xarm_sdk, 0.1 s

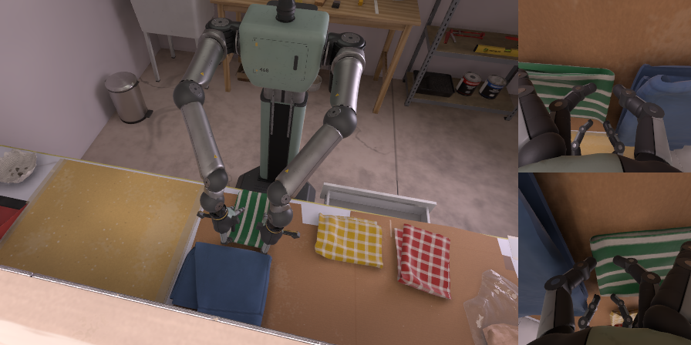R 662 -64 892, -4 19 -98, -100 0 4, 24, tips 0 -21 144, 23 103 129, 0 20 146, -23 103 129. L 669 65 894, -3 -19 -98, 100 0 -3, 24, tips 0 22 145, 23 -103 129, 0 -20 146, -23 -103 129. Base. Camera 1174 148 1979, -59 -13 -79, -21 98 1
right.set_servo_cartesian([661.7, -64.1, 892.3, 177.8, 10.8, -90.2])
right.set_gripper_position(163)
right.move_thumb(0.0, -21.5, 144.5)
right.move_index(23.0, 102.5, 129.2)
right.move_middle(0.0, 20.4, 146.5)
right.move_ring(-23.0, 102.8, 129.0)
left.set_servo_cartesian([668.8, 65.0, 893.8, -178.2, 10.9, 90.1])
left.set_gripper_position(161)
left.move_thumb(0.0, 21.8, 145.0)
left.move_index(23.0, -102.9, 128.9)
left.move_middle(0.0, -19.8, 146.5)
left.move_ring(-23.0, -102.7, 128.8)
base.move(0.0, 0.0, 0.0)

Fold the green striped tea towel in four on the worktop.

right.set_servo_cartesian([662.1, -65.4, 909.2, 177.8, 10.8, -90.3])
right.set_gripper_position(165)
right.move_thumb(0.0, -21.6, 144.4)
right.move_index(23.0, 102.2, 129.5)
right.move_middle(0.0, 20.6, 146.8)
right.move_ring(-23.0, 102.2, 129.0)
left.set_servo_cartesian([668.9, 66.3, 910.6, -178.2, 11.0, 90.2])
left.set_gripper_position(166)
left.move_thumb(0.0, 23.0, 145.1)
left.move_index(23.0, -103.1, 129.2)
left.move_middle(0.0, -19.9, 146.4)
left.move_ring(-23.0, -102.8, 128.6)
base.move(-0.1, 0.0, 0.0)
